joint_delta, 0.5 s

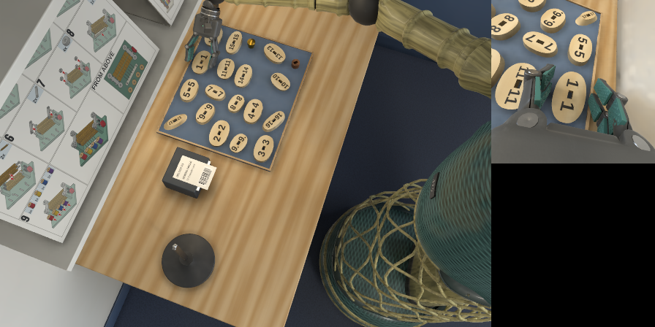R joints 60 38 118 48 113 77 -91, 927 -343 42, 3 70 -71, 100 -4 1, 71. Torso joints 713. Base. Camera 527 401 1369, 10 -31 -95, -95 -30 0

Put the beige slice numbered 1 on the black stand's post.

R500500500500500500500478 B500500500
